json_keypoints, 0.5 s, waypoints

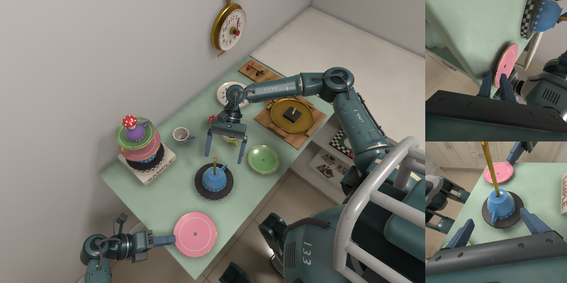R 447 -68 888, -38 68 -63, 88 48 -2, 101. L 396 232 823, -47 -70 -53, -30 -43 85, 18. Base. Camera 229 232 1608, 34 -38 -86, -73 -68 1
{"right": {"points": [493.0, -149.5, 963.4, 393.9, -97.3, 889.1, 500.1, -39.6, 886.5]}, "left": {"points": [452.5, 316.4, 886.5, 389.8, 223.7, 839.1, 401.2, 240.1, 807.1]}, "base": [0.0, 0.0, 0.000]}

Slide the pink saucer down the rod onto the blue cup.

{"right": {"points": [492.3, -247.8, 1002.5, 392.9, -196.0, 928.4, 498.9, -138.0, 925.4]}, "left": {"points": [444.1, 303.3, 882.2, 381.7, 210.6, 834.7, 393.1, 227.1, 802.6]}, "base": [0.1, -0.1, 0.000]}
